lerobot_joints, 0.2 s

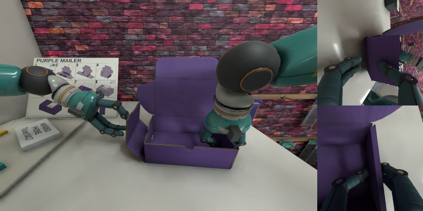R joints 78 49 -82 114 -127 87 -1, 453 -153 23, 34 -19 -92, -9 -98 17, 2, tips 0 -6 140, 12 14 146, -12 14 146. L joints 50 63 -51 96 -56 49 -81, 465 129 73, 7 -83 -56, -15 -56 82, 40, tips 0 29 146, 12 -27 147, -12 -29 147. Torso joints 479. Base. Camera 199 6 250, 92 6 -39, 7 -100 0
{"right_j1.pos": 77.8, "right_j2.pos": 48.6, "right_j3.pos": -81.6, "right_j4.pos": 113.8, "right_j5.pos": -126.6, "right_j6.pos": 87.1, "right_j7.pos": -0.8, "right_grip.pos": 2, "right_thumb_x.pos": 0.0, "right_thumb_y.pos": -5.7, "right_thumb_z.pos": 139.5, "right_index_x.pos": 11.5, "right_index_y.pos": 13.8, "right_index_z.pos": 146.3, "right_middle_x.pos": -11.5, "right_middle_y.pos": 13.8, "right_middle_z.pos": 146.5, "left_j1.pos": 49.8, "left_j2.pos": 63.1, "left_j3.pos": -51.5, "left_j4.pos": 95.7, "left_j5.pos": -56.3, "left_j6.pos": 48.8, "left_j7.pos": -81.4, "left_grip.pos": 32, "left_thumb_x.pos": 0.0, "left_thumb_y.pos": 28.9, "left_thumb_z.pos": 145.5, "left_index_x.pos": 11.5, "left_index_y.pos": -27.4, "left_index_z.pos": 146.6, "left_middle_x.pos": -11.5, "left_middle_y.pos": -28.5, "left_middle_z.pos": 147.1, "t1.pos": 479.1, "forward.pos": 0.0, "left.pos": 0.0, "turn_left.pos": 0.0}

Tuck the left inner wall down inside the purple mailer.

{"right_j1.pos": 77.3, "right_j2.pos": 48.7, "right_j3.pos": -81.9, "right_j4.pos": 113.3, "right_j5.pos": -126.9, "right_j6.pos": 86.3, "right_j7.pos": -1.0, "right_grip.pos": 0, "right_thumb_x.pos": 0.0, "right_thumb_y.pos": 3.0, "right_thumb_z.pos": 136.3, "right_index_x.pos": 11.5, "right_index_y.pos": -5.9, "right_index_z.pos": 137.8, "right_middle_x.pos": -11.5, "right_middle_y.pos": -4.7, "right_middle_z.pos": 137.7, "left_j1.pos": 56.5, "left_j2.pos": 63.3, "left_j3.pos": -57.3, "left_j4.pos": 100.0, "left_j5.pos": -62.0, "left_j6.pos": 44.9, "left_j7.pos": -71.2, "left_grip.pos": 32, "left_thumb_x.pos": 0.0, "left_thumb_y.pos": 29.5, "left_thumb_z.pos": 145.8, "left_index_x.pos": 11.5, "left_index_y.pos": -27.5, "left_index_z.pos": 146.4, "left_middle_x.pos": -11.5, "left_middle_y.pos": -28.2, "left_middle_z.pos": 147.0, "t1.pos": 477.8, "forward.pos": 0.0, "left.pos": 0.0, "turn_left.pos": 0.0}
